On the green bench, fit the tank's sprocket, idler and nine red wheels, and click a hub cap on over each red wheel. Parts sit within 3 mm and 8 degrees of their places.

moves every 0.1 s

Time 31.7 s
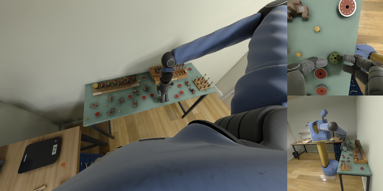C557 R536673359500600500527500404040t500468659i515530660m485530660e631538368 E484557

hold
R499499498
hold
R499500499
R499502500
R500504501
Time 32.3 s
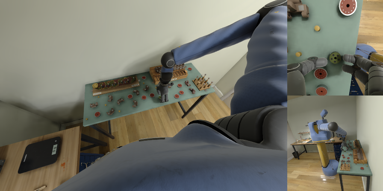C557 R536674359500600500527500404040t500468659i515530660m485530660e631539368 E484557

R500505501
R499507500
R499510499e505519498
R499511499e508523496
R500510498
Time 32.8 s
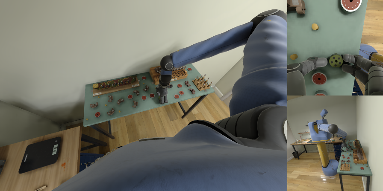C557 R535681359500600500527500404040t500468659i515530660m485530660e631546368 E484557

R500506499t500506500i500495500m500495500
R500504499i500496501m500496501
Ri500496501m500496501
R500504499i500496501m500496501
Rt500497501i500501501m500496501
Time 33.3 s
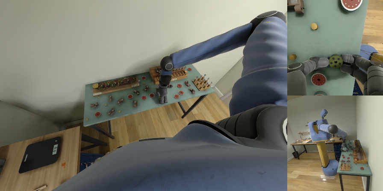C557 R535681359500600500527500404031t500473658i515526659m485525659e632547368 E484557

Rm500496501
Rm500496501
Rt500498501m500496501
Rm500496501
R499499500t500501501i500500501m500501501
R498492501t500504500i500498500m500499500
R491484506t500506498i500496499m500498499
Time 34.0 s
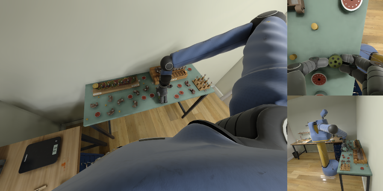C557 R535680359500600500527500404030t500472658i515526660m485522660e631547368 E484557

R479478514t500504499i500497500
R468477521t500504499i500496499m500496499
R461478527e465485519
R458480529e463485519
R459482529e466488516
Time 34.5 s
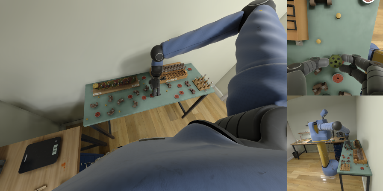C557 R519669372500600500527500404028t500473658i515525660m485521660e616539376 E484557

R459483529e465490515
R458483530e462490515
R457484530
R457487529
R458488530
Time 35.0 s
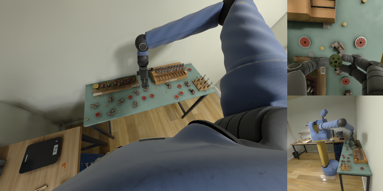C557 R497663388500600499527499404028t500473658i515525660m485521660e595535385 E484557

R458487530
R458489530e462494508
R459492528
R465496523
R474499518
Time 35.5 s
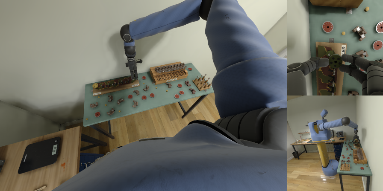C557 R476657404500600499527499404028t500473658i515525660m485521660e575531389 E484557

R484503511t500505498i500496499m500496498
R491504505
R497503501t500504499
hold
hold
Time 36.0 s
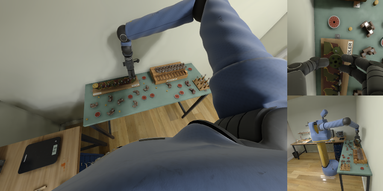C557 R471659407500600500527500404028t500473658i515525660m485521660e570533390 E484557

hold
hold
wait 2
R501500499
R503502500
R506505500
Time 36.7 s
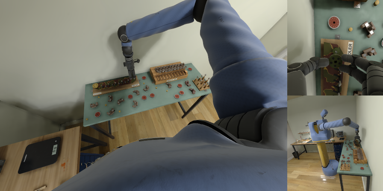C557 R472660408500600500527500404028t500473658i515525660m485521660e571533390 E484557

R508508500
R508511499
R505513499
R502511499
R500508499
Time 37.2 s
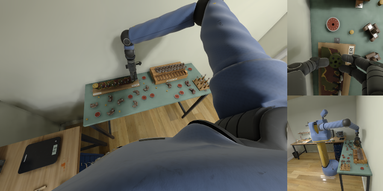C557 R475666408500600500527500404028t500473658i515525660m485521660e573537390 E484557

R499506499
R499507499
R499507499
R499506499
hold
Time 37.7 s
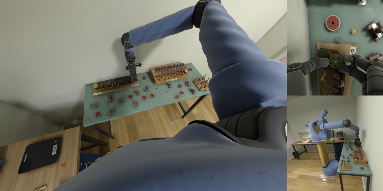C557 R475670408500600500527500404027t500473658i515525660m485521659e572540390 E484557

hold
Ri500497500m500497499
R500499499t500501500i500499500m500499500
Rt500499500i500501500m500501500
Rt500498500i500502500m500502500
R499495498t500496500i500503500m500504500e499497500
R500490499t500500499i500499500m500501500e500493500
R503484500500498500500t500496500i500504500m500506500
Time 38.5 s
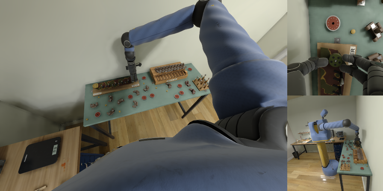C557 R475669408500600500527500404033t500470658i515528660m485524660e572539390 E484557

R508484502500496500500t500494501i500507500m500510500
R518492507500491500500t500494501
R527499512500486500500
R530505513500482500500
R528508511500481500500
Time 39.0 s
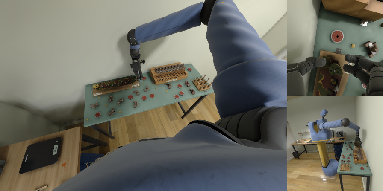C557 R486667413499600500546500411047t500464659i515534660m485534660e581536388 E484557

R526510510500481499500
R526511511500482500500e515500496
R524512510500485500500
R519512507501489500500
R511508504501494500500
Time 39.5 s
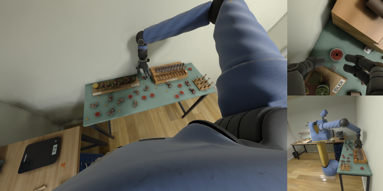C557 R499672418500600500570500429048t500464659i515534660m485534660e589534386 E484557

R505507501
R501502500500499500500
hold
hold
hold
R499503499
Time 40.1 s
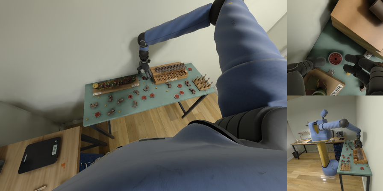C557 R500674419499600500572500431048t500464659i515534660m485534660e590536386 E484557

R498508499
R499510498
R499509498
R500507499
R500505499t500503500i500496500m500496500
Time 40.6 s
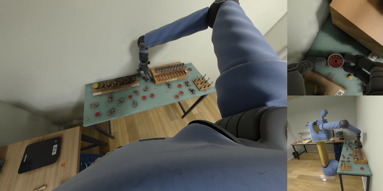C557 R500680419500600499572500431048t500464659i515534660m485534660e589539387 E484557

R500503499t500504500i500495500m500495500
R499502499
Rt500506500i500495500m500495500
R499502499i500495500m500495500
Rt500499500m500501500
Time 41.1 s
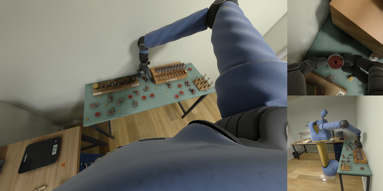C557 R500680419500600500572500431037t500469659i515529660m485528660e588539387 E484557

Rt500501499i500499500m500499500
Rt500503498i500498499m500498499
Rt500506498i500497499m500496499
R500500499
R499493499t500506499i500496500m500495500
R497483498500501500500
R489470494500503500500
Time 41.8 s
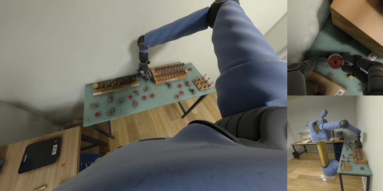C557 R500677419499600500571500430036t500470658i515528660m485528660e589538386 E484557

R479464490500504499500t500506498i500495498m500494498e487481502
R466465485500506499500e477483504
R456470483500507500500e470489505
R451478480500508500500e464496506
R450482480500509500500e460498506
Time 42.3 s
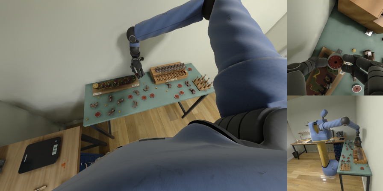C557 R482662412500600500563500422036t500470658i515528660m485528660e577530388 E484557

R449486478500510500500e459499505
R449489478500510500500
R448490478500510500500
R447492478500510500500
R448495478500510500500
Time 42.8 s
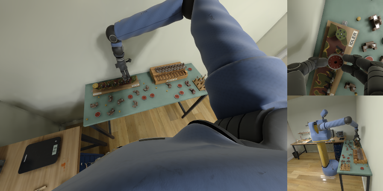C557 R454656401500600500547500412036t500470658i515528660m485528660e554531390 E484557

R447497478500509501500e454508499
R447498479500509501500e448495495
R448500478500508500500e445490492
R449502479501507500500e448498491
R454504481501506501500
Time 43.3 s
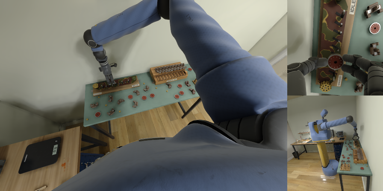C557 R427657390501600500533500405036t500470658i515528660m485528660e527530388 E484557

R463506484500505501500
R474508489
R485507493500501500500
R494505496
R498502498501501501500
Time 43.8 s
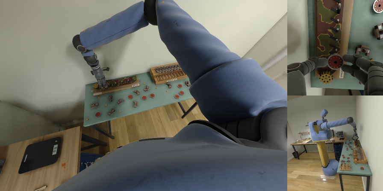C557 R415661385500600499528499404036t500470658i515528660m485528660e515534385 E484557

hold
hold
hold
hold
hold
R500501499
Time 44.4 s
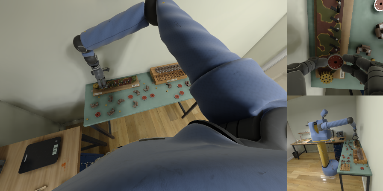C557 R414661385499600500527500404036t500470658i515528660m485528660e516535385 E484557

R500504499
R500507499
R500510499
R499511499
R499511498
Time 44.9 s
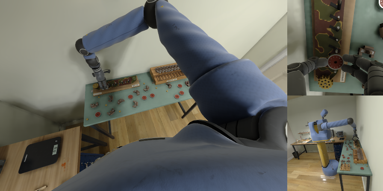C557 R414667385499600500527500404036t500470658i515528660m485528660e515538386 E484557

R500508498
R500506499
R499506499
R499507499
R500507499
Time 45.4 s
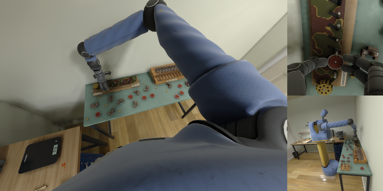C557 R415671385499600500527500404036t500470658i515528660m485528660e514541386 E484557

R500505499
R499503499
hold
hold
R499500499t500504499m500495498
R499499499t500501500i500498500m500498500
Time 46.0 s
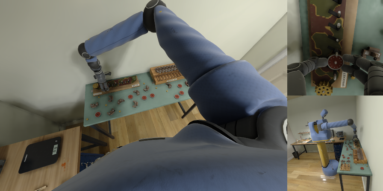C557 R414672385499600500527500404036t500470658i515528660m485528660e514542386 E484557

Rt500499500i500501500m500501500
R500499499t500498500i500502500m500502500
R500495499t500497500i500504500m500503500
R500490498t500500499i500500499m500499500e498493499
R501480497t500497500i500503500m500503500
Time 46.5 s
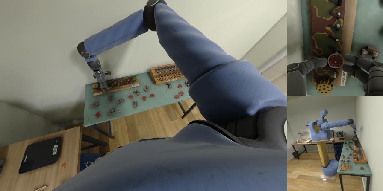C557 R415670385499600500527500404041t500467658i515531659m485530660e515541385 E484557

R505472496500502499500i500503500m500504500
R519472492500504499500
R534479485500506500500
R545488481500508500500
R549497480499509500500e544500508
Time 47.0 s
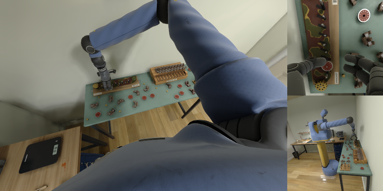C557 R430659379499600501517501401047t500465658i515534660m485534660e528534389 E484557

R550505479499510499500e543505507
R550510479499510499500e543510506
R549513478499510499500e543511505
R548515479499510500500e542512503
R546518481500509499500
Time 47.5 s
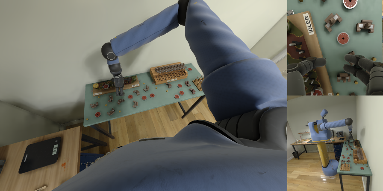C557 R454665369499600500500500400047t500465658i515534660m485534660e552537391 E484557

R542520483500507499500
R531519485499505499500
R520515490499503500500
R510512495500502500500
R505508497500501499500
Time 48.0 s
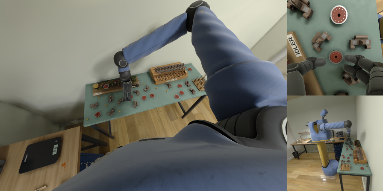C557 R470675363499600500491500400047t500465658i515534660m485534660e564544391 E484557

hold
hold
hold
R500501499
R500504498
R500505498
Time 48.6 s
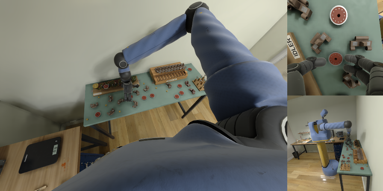C557 R470676363500600500491500400047t500465658i515534660m485534660e563546391 E484557

R500505498
R500506498
R500508498
R500507499
R500506499t500503500i500496500m500496500
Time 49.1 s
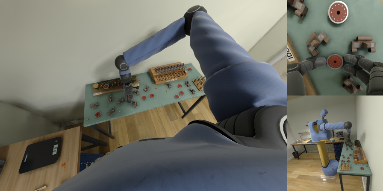C557 R470680362500600500491500400047t500465658i515534660m485534660e563549391 E484557

R500503500t500504500m500495500
R500502500i500495500
Rt500506500i500496500m500496500
Rt500500501i500496501m500499501
Ri500500501m500500501
Rt500501499i500499500m500498500
Rt500504498i500497499m500497499
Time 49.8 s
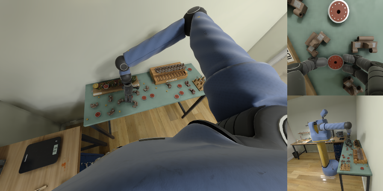C557 R470681363500600500491500400038t500469658i515529659m485530659e563550392 E484557

Rt500506498i500496499m500495499
R500500499m500496499
R499494499i500496499m500495499e500494501
R497487501500499500500
R488479506500497500500t500506498i500495499
R479475512500495500500
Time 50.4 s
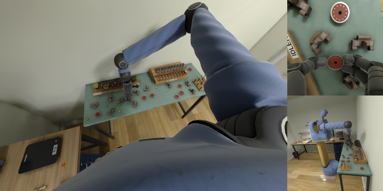C557 R468676364500600499493499400036t500470658i515528659m485529659e562545391 E484557

R469474518500493500500
R463476521500491500500
R461479523501490499500e468483499
R461480524501489500500e469482498
R460481524500488500500e468486497
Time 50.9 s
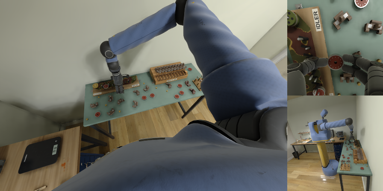C557 R450664375500600500510500400036t500470658i515528660m485529659e548536391 E484557

R460483524500489500500
R462488522501491500500
R466492520501493501500
R473497516501495501500
R481502511501497500500
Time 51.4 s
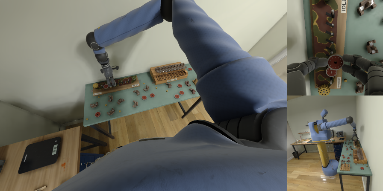C557 R433659387500600499525499403036t500470658i515528660m485529659e532532389 E484557

R490504505
R496504501
R499502499
hold
R499499499
